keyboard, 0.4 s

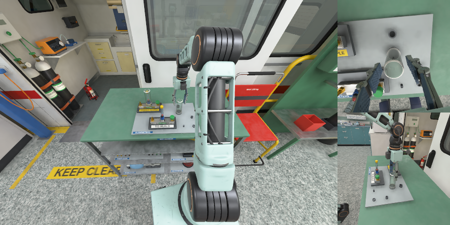R 77 507 609, 0 100 0, 98 0 22, 62. Camera 630, 0 71 70, 100 0 0

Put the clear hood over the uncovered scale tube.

> x26
